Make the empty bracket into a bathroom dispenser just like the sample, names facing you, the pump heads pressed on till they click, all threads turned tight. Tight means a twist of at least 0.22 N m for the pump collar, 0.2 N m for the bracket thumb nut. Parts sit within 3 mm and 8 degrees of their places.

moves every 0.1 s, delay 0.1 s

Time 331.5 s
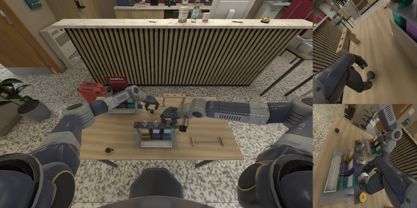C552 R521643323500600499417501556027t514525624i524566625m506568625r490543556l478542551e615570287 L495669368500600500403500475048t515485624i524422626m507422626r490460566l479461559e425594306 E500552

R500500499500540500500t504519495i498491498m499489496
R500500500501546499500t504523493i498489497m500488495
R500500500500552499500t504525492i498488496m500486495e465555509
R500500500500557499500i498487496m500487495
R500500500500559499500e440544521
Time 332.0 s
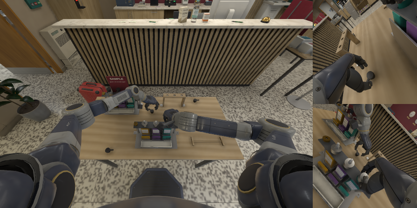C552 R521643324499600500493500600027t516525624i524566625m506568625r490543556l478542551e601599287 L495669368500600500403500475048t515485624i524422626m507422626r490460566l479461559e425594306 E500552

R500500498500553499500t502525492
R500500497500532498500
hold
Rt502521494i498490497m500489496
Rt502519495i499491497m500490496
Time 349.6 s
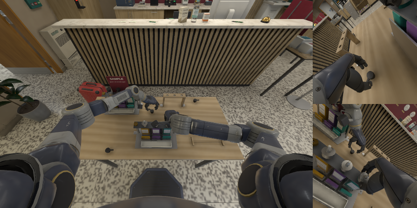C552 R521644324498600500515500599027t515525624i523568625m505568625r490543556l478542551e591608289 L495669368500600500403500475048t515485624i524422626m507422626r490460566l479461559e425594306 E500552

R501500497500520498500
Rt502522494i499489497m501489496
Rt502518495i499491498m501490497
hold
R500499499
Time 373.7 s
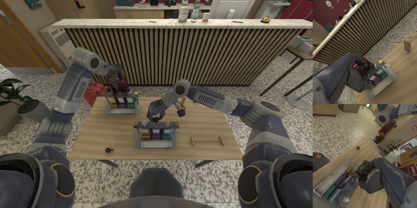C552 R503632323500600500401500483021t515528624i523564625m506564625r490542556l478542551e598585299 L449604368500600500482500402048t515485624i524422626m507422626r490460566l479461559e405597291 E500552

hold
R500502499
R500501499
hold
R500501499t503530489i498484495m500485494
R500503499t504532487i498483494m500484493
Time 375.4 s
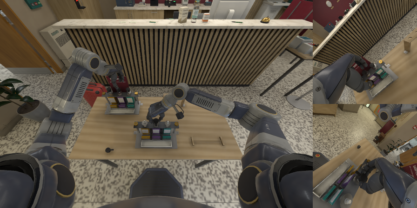C552 R503636324500600500401500484021t515528624i524563625m506563625r490542556l478542551e598587299 L449604368500600500482500402048t515485624i524422626m507422626r490460566l479461559e405597292 E500552

R500498499
R500497498
hold
R501497498
hold
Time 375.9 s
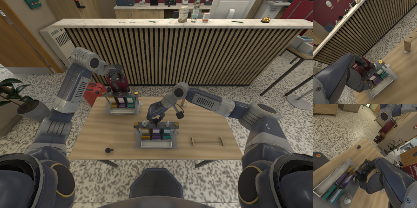C552 R503635323500600500401500484021t515528624i524563625m506564625r490542556l478542551e598587298 L449604367500600500482500402048t515485624i524422626m507422626r490460566l479461559e406597291 E500552

R500498499
Rt503525491i498487496m499488495
R500500499t501509498i499496499m500496499
R500501499t500499500i500501500m500501500
R500502499t500498500i500502500m501502500
R501502499t500497500i500503500m500503500
Rt500497500i500504500m500504500e501498501
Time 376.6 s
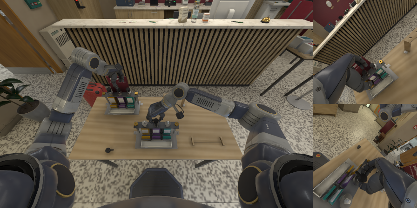C552 R503636324500600500401500484026t515525624i525566626m506566625r490542556l478542551e598587298 L449604368500600500482500402048t515485624i524422626m507422626r490460566l479461559e405597291 E500552

R501498499t500493500i499508500m500508500r500500503l500498504
R500489499t500496500m500506500r500499504l500499503
R500482498r500498507l501498506
R500483498r500499504
R500486499r500500504l500500503
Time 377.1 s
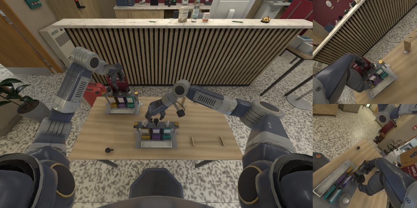C552 R503630324500600500401500484039t515520624i524573626m506573625r490541562l479539557e598584299 L449604368500600500482500402048t515485624i524422626m507422626r490460566l479461559e406597291 E500552

R501492499r500500502l500500502
R501495499r500500502l500500502
Rr500500502
R500499499r500500502
Rr500499501
hold
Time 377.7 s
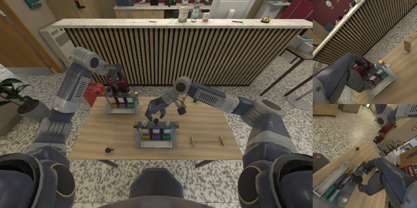C552 R503627324500600500401500483039t515520624i524574626m506573625r490541566l478539559e598583300 L449604368500600500482500402048t515485624i524422626m507422626r490460566l479461559e405597291 E500552

B501501500
B505508500
B512521500
B520533500
B525541500
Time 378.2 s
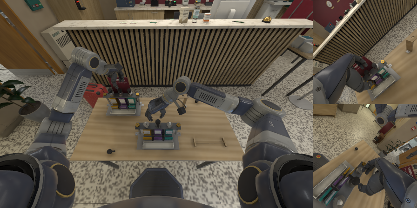C552 R502627324499600500401499484039t515520624i524573626m506573625r490540566l478539559e596583302 L448603368499600500482500402048t515485624i524422626m507422626r490460566l479461559e403597293 E500552

B526542500
B523537500
B516526500
B507512500
L508495494501500501500
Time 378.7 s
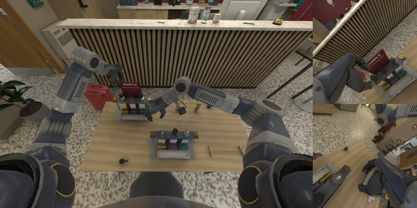C552 R504628323501600500401500484039t515520624i524574626m506573625r490540566l478539559e602583298 L450604367501600499482500402048t515485624i524422626m507422626r490460566l479461559e408597290 E500552

hold
L501500499
hold
hold
L498500500
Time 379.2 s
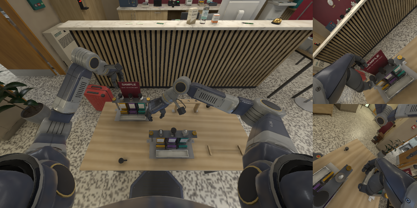C552 R503628324500600500401500483039t515520624i524574626m506573625r490540566l478539559e599583300 L449604368500600500482500402048t515485624i524422626m507422626r490460566l479461559e406597291 E500552

hold
hold
hold
R491500491500493500500t500498500i500502500m500503500
R480501482500485500500t500496500i500505500m500505500
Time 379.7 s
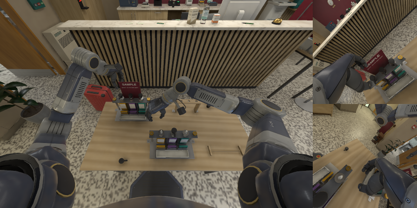C552 R501627322500600500402500479039t515520624i524574626m506574626r490540566l478539559e597583301 L449603368500600500482500402048t515485624i524422626m507422626r490460566l479461559e405597291 E500552

R469503472500477500500t500496500
R461505465500471500500e457501522
R457508461500467500500e448501522
R457511460501467500500e442503518
R458515461500468500500e438505512
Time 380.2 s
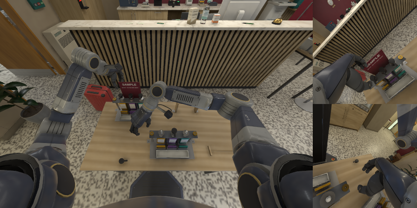C552 R480631304500600500427500431047t515516624i524578626m506578626r490540566l478539559e572584312 L449604368500600500482500402048t515485624i524422626m507422626r490460566l479461559e406597291 E500552

R459519462500468500500e435505506
R460524463500469501500e435506499
R463528465500471501500e436507492
R467535468500474501500e440510485
R471542472501477501500e445512479
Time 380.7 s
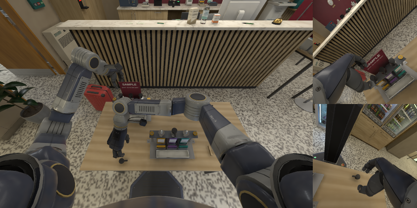C552 R459646285500600499476500403047t515516624i524578626m506578626r490540566l478539559e537588310 L449604368500600500482500402048t515485624i524422626m507422626r490460566l479461559e406597291 E500552

R479546479501483500500e456515476
R487545486500489500500e468515477
R494535493500494501500e481512484
R498523497e491508490
R500512499
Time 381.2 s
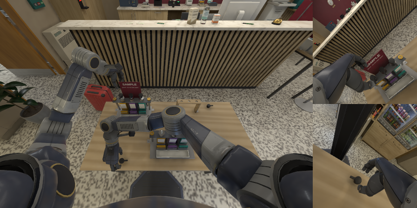C552 R452667279501600500496500400047t515516624i524578626m506578626r490540566l478539559e521595300 L450604368500600500482500402048t515485624i524422626m507422626r490460566l479461559e406597291 E500552

R501504499
R501501499
hold
hold
R501507499t500505500i500495500m500495500
R500514500t500506500
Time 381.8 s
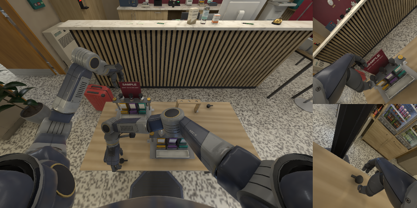C552 R451669279500600500496500400047t515516624i524578626m506578626r490540566l478539559e521596299 L449604368500600500482500402048t515485624i524422626m507422626r490460566l479461559e406597291 E500552

R500514500i500495500m500495500
R501510499t500504500i500494500m500494500
R501507499t500504500i500494500m500495500
R501503499i500494500m500494500
Rt500504500i500494500m500494500
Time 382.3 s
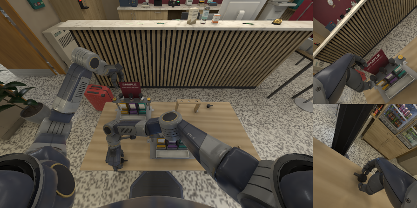C552 R451676279500600500495500400031t515523624i524569626m506569626r490540566l478539559e519598296 L449604368500600500482500402048t515485624i524422626m507422626r490460566l479461559e406597291 E500552

Rt500504500i500494500m500494500
Rt500504500i500494500m500494500
Rt500504499i500497499m500498499
R501500500t501516496i499493498m500494497r500501498l501500499
Rt503526491i498489495m499489494r500500497l501500497
